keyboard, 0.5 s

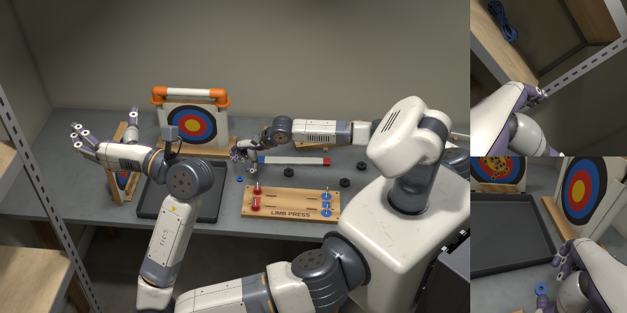R -33 1209 1191, -27 92 -28, -72 0 70, 28, tips 16 16 109, 16 76 107, 6 43 74, -10 40 66, -21 39 59. L -281 611 744, -40 -9 91, 91 0 40, 96, tips 15 12 123, 21 -106 124, 4 -106 125, -13 -107 122, -28 -104 102. Base. Camera 2091, -3 70 72, 100 4 0

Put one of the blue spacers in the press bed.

R> a3 f32 w3 thumb 0 0 -2 index -1 3 1
